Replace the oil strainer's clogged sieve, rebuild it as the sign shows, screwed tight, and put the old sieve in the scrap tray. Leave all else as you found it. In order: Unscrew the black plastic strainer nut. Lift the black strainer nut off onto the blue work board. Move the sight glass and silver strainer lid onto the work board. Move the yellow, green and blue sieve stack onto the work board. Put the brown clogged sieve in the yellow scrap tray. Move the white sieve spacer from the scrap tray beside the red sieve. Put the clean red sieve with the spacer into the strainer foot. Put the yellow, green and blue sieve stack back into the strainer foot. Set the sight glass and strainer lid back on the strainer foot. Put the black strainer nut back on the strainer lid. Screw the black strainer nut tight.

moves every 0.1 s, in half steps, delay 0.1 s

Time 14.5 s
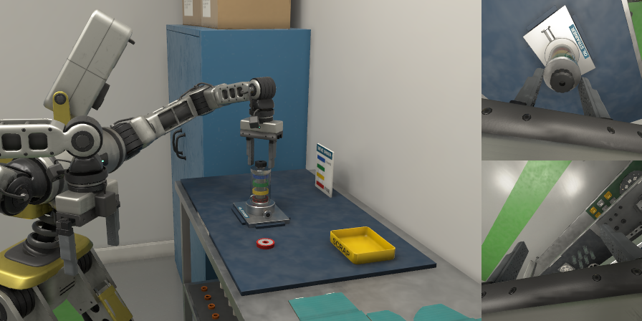C516 R438603458500600500536500593110e367549444 L517604603500600500418500557054e472566657

L500500502500610500500e500500500
L500500500500610500500
L500500498500612500500
L500500500500604500460
L500500500500566500460
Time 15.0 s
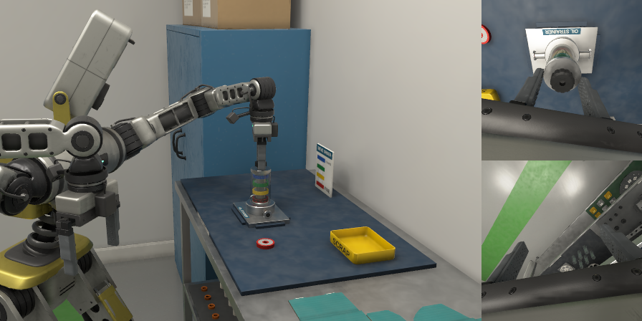C516 R438603458500600500536500593110e367549444 L517604603500600500516500599036e473568657

L500500500500520500464
L500500500500462500500
L500500500500414500500e496490501
L500500500500392500500
L500500500500388500500
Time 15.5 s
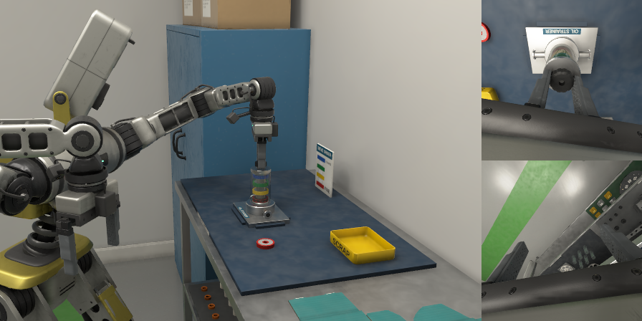C516 R438603458500600500536500593110e367548444 L517604603500600500485500599032e473567657

L500500500500388500500
L500500498500390500500e496492501
L500500498500390500500
L500500498500388500500
L500500498500388500500
